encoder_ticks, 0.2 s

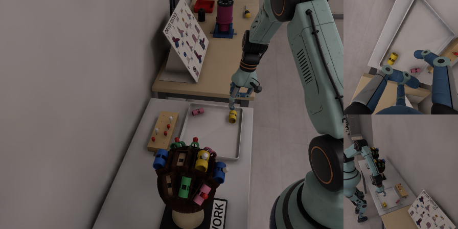R joints 68 42 97 21 44 -85, 223 -466 106, 13 11 -99, 99 3 13, 58, tips 0 29 102, 36 21 147, -35 21 147. Torso joints 307. Base. Camera 223 491 867, 21 -73 -65, -97 -23 -5
2817,2526,3151,2282,2552,1080,58,0,29,102,36,21,147,-35,21,147,307,0,0,2048

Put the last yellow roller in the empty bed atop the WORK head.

2801,2579,3086,2190,2517,1170,59,0,29,102,35,21,147,-35,21,147,307,0,0,2048
